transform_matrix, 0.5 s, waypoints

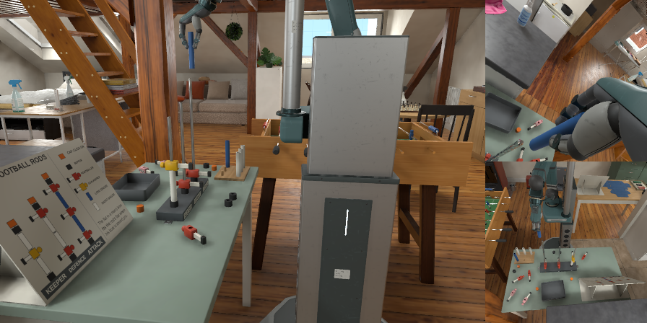R 152 534 540, 0 0 -100, 19 98 0, 11, tips 15 33 124, 21 60 125, 4 58 125. Base. Camera -1149 167 504, 95 13 -28, 14 -99 0
matrix: -0.981 0.195 0.003 0.152 0.195 0.981 0.002 0.534 -0.003 0.003 -1.000 0.540; gripper: 0.011; thumb: 0.015 0.033 0.124; index: 0.021 0.060 0.125; middle: 0.004 0.058 0.125
base: 0.000 0.000 0.000

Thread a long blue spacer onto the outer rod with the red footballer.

matrix: -0.985 0.170 0.003 0.138 0.170 0.985 0.002 0.540 -0.003 0.002 -1.000 0.519; gripper: 0.000; thumb: 0.017 0.051 0.118; index: 0.020 0.049 0.121; middle: 0.005 0.051 0.122
